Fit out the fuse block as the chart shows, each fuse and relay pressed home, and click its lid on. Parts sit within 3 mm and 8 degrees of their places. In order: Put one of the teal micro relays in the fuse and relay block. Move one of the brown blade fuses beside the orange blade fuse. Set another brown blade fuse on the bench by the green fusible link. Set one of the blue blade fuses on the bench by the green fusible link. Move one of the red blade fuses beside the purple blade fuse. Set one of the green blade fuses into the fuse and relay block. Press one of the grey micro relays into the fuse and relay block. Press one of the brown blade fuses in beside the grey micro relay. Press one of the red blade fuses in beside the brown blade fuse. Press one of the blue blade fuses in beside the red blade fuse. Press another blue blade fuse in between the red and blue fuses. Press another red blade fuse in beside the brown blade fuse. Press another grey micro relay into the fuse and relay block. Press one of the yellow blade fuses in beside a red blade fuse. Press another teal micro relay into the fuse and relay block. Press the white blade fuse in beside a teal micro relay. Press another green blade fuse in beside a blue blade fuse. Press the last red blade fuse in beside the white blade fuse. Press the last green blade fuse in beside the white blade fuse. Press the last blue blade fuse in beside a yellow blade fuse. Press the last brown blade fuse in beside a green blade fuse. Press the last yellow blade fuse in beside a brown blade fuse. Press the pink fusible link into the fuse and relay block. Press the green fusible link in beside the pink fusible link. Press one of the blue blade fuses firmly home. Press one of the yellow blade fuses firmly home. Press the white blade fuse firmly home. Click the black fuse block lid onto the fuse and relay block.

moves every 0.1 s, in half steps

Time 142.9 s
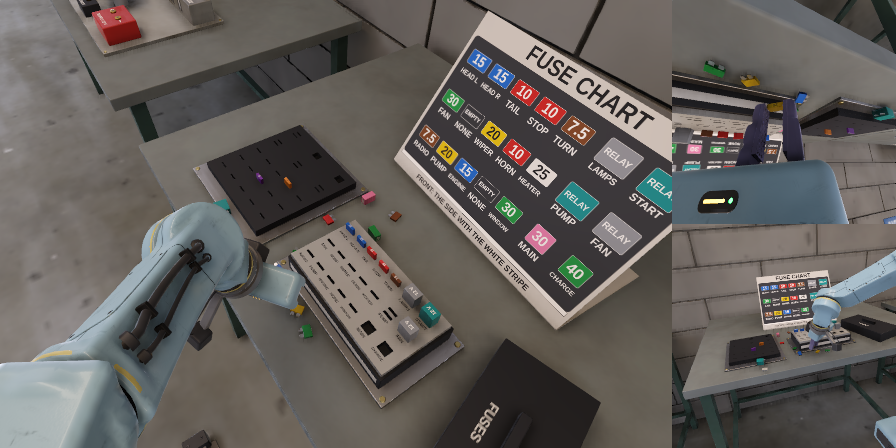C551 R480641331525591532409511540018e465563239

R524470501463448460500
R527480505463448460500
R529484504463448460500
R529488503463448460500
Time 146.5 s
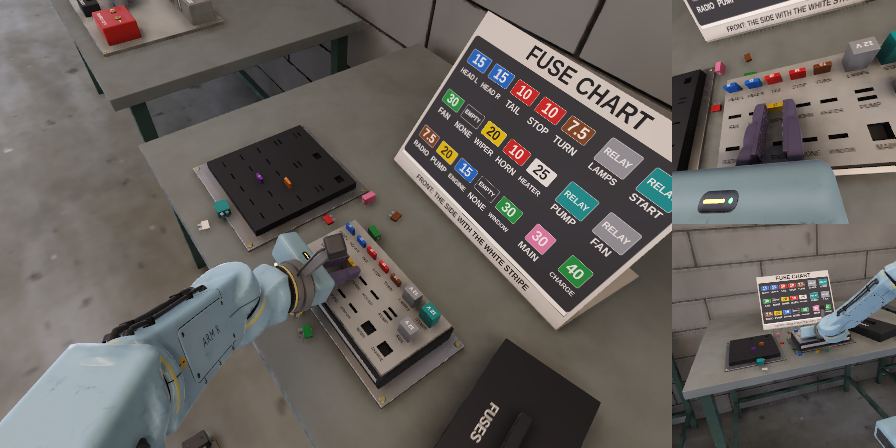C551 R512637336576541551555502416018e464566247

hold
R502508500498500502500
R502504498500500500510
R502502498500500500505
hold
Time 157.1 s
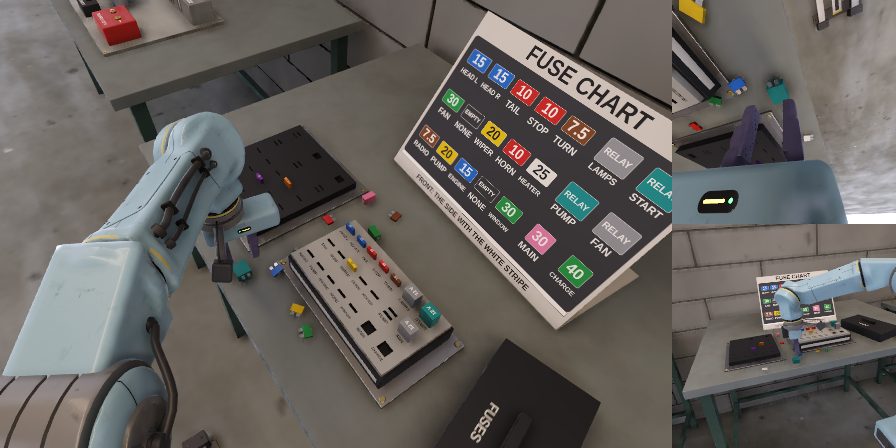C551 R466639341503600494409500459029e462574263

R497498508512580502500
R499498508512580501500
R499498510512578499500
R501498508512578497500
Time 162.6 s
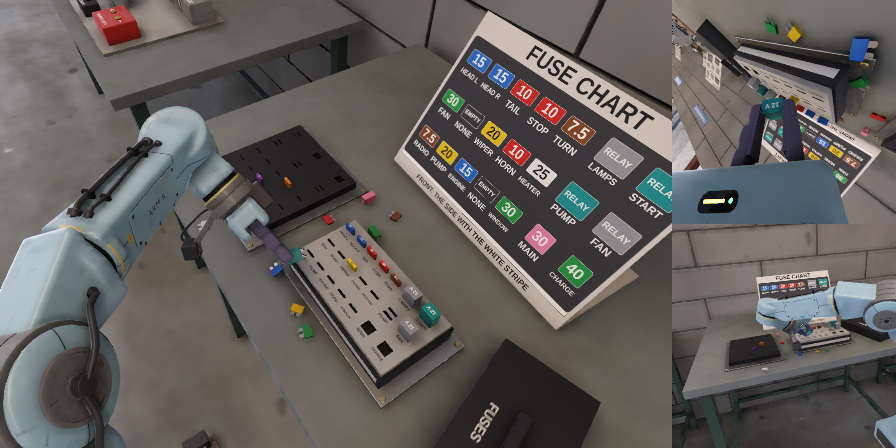C551 R487630337566563459479567571022e444588276

R530494480455440510500
R530496478453440508500
R532496478452440506500
R532496480454440504500
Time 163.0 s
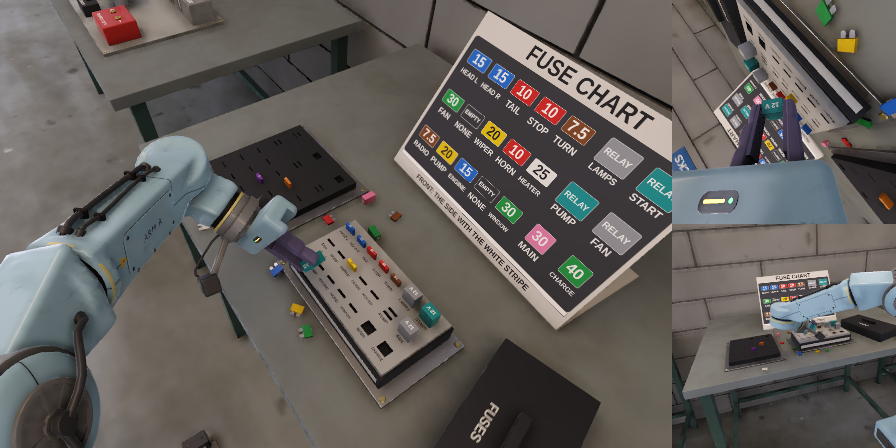C551 R494629332578556471451583526022e447580267

R532494480454440502500
R532494478452440500500
R534496478451440498500
R536496479453442496500
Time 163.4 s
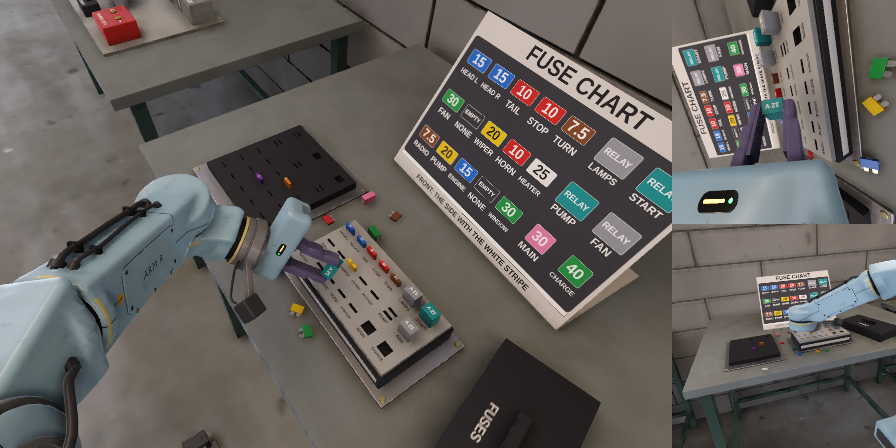C551 R501628327587549490450582471022e451571256

R536496479451444494500
R536496479451442492500
R536496481452442490500
R536496481452444488500
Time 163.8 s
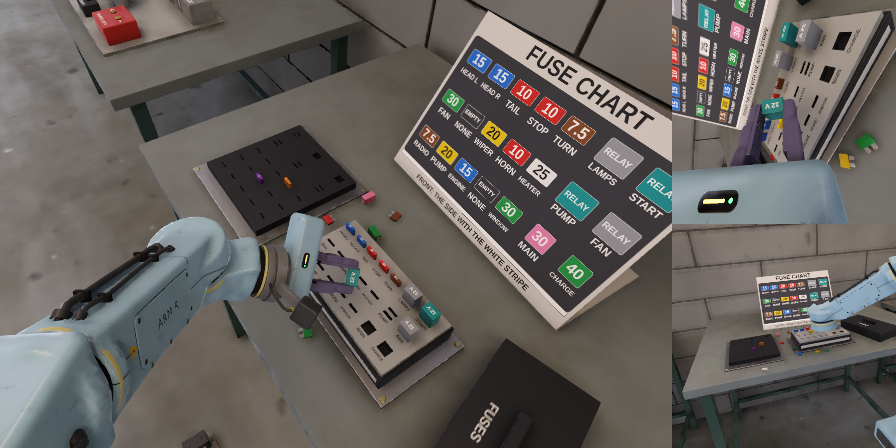C551 R510627323589544514482561422022e458565244

R536498483452442484500
R536498483453444482500
R536498485455444479500
R536500485457444477500
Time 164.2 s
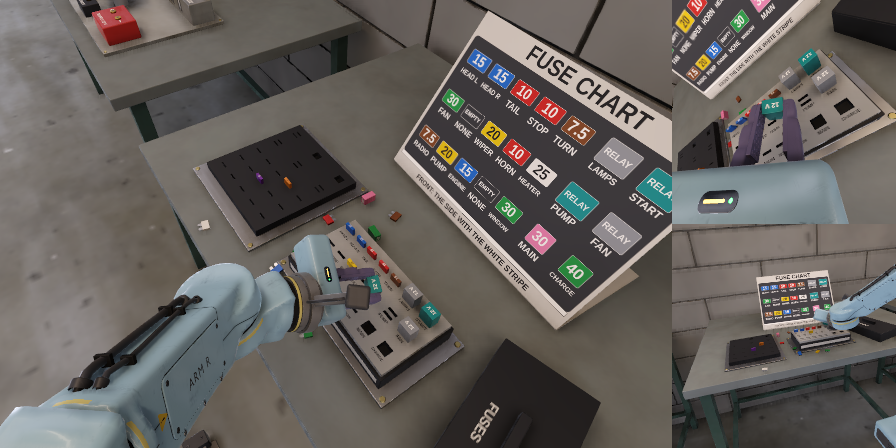C551 R517627320584542534521531408022e465561233

R534504486461452479500
R531510488470462482500
R519514494483478490500
R508516497
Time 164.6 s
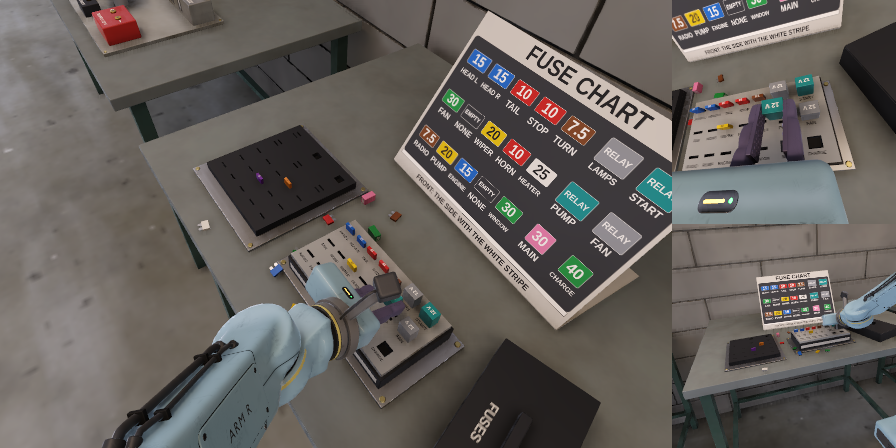C551 R525629317576541550555501416022e469559227

R500510500
hold
hold
hold
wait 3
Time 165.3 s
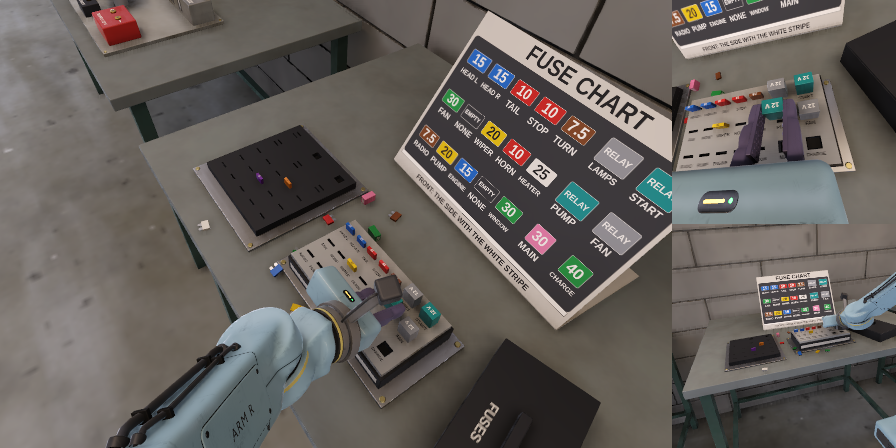C551 R525630317576541550555501416022e469560228

R500504500500500502500
R500508500498498502500
R500510500498498502500
R502510500
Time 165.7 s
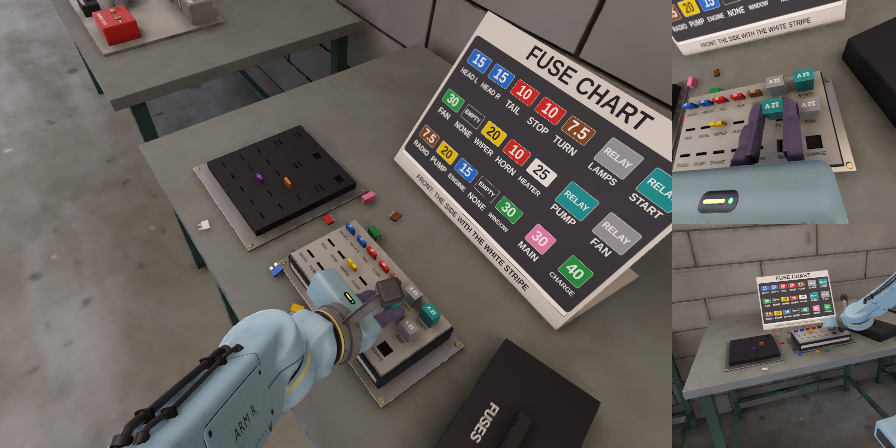C551 R525632317575543551555502417022e469560228

R502510500
R500508500
R500510500
R500512500
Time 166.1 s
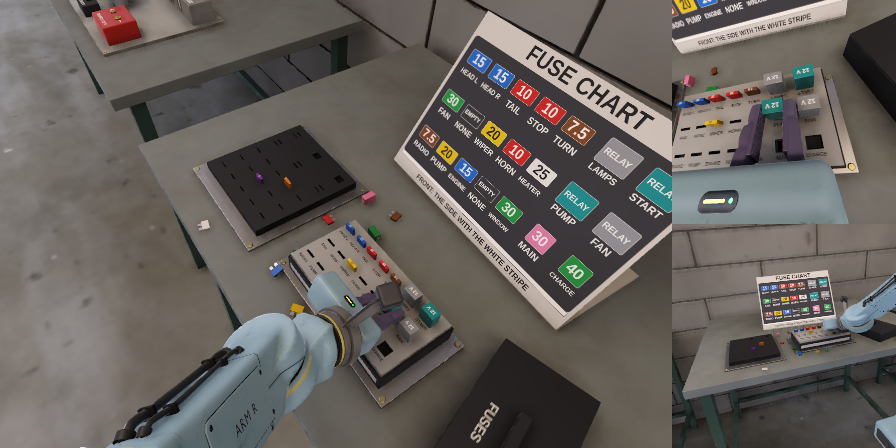C551 R525633317575543551555502417022e468560230

R500518500
R502522500
R502522500
hold
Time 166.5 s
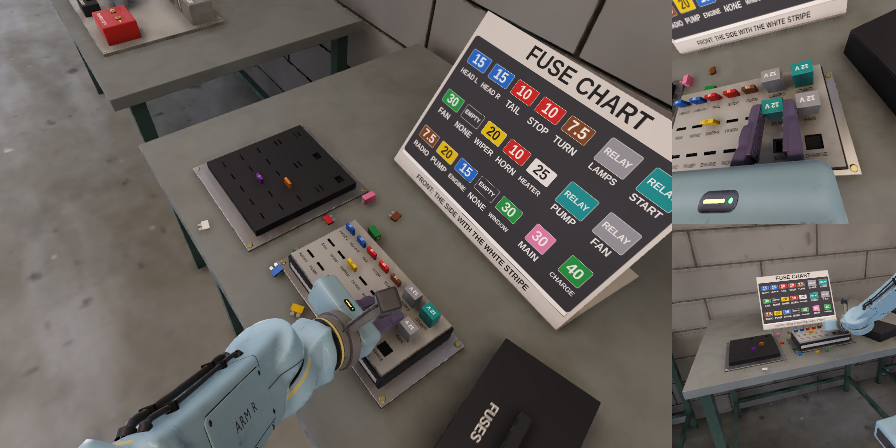C551 R525635316575541551555502417022e468560231

hold
R500508500498500502500
R500502500500500500510
R500500500500500500504
hold
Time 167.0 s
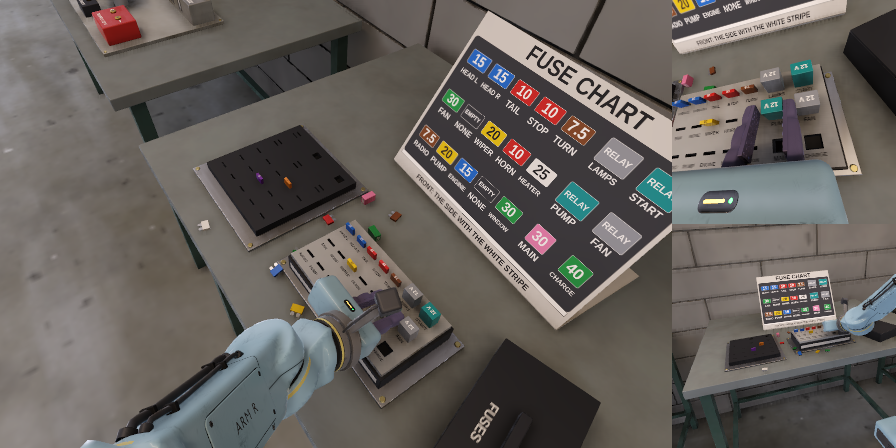C551 R525635316575541551555503417029e468560231

R500498500
hold
hold
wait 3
R495496495
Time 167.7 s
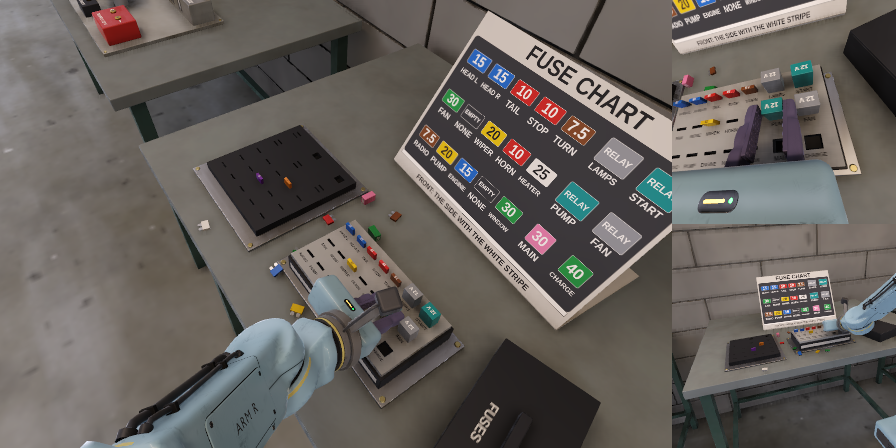C551 R525635316575542551555503417026e468560231

R489486491
R487468490
R487456492
R490464497498500502500
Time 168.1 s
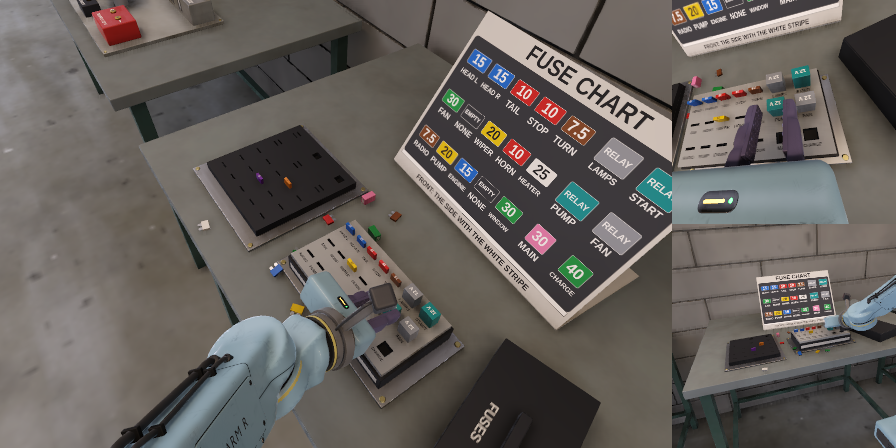C551 R522629314575542551555503417026e470559224

R489482507495502507500
R482490514491504511500
R472494520488504518500
R463494527485504522500
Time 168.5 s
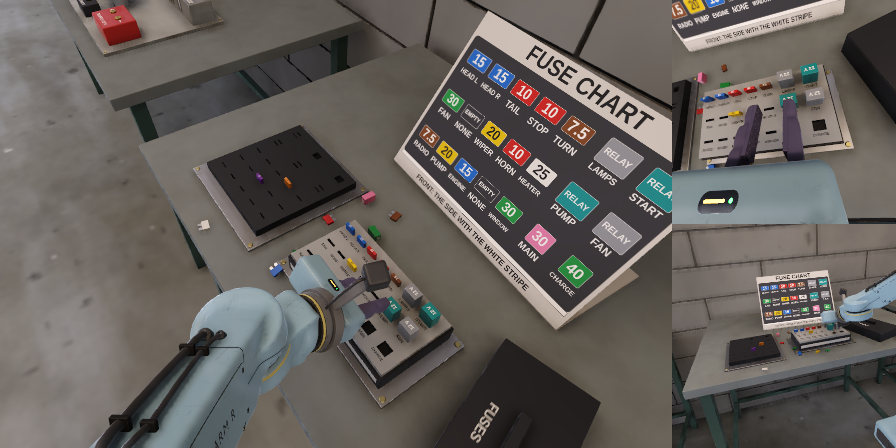C551 R519626316573549548553502416026e469559223

R456496532483504526500
R450496534482504530500
R446498539480504533500
R433500549478506537500e477516557
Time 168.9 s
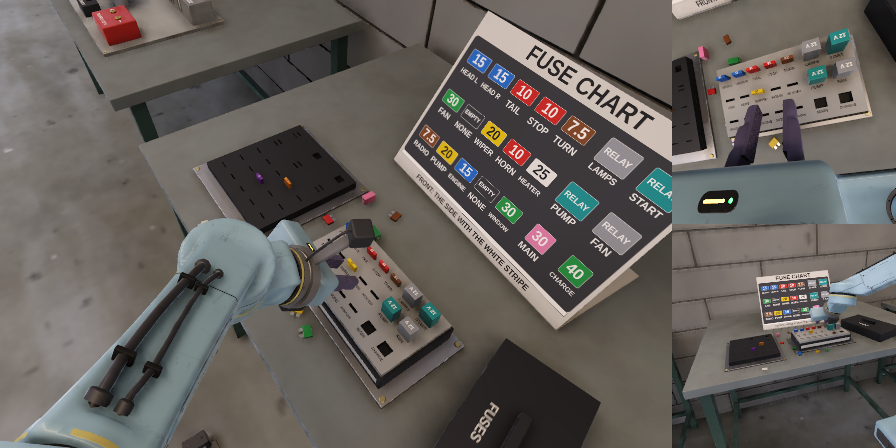C551 R508624325560571536550502413026e467560230

R420502556475508543500
R407504564472506550500
R402508569471508556500
R398514571471508558500
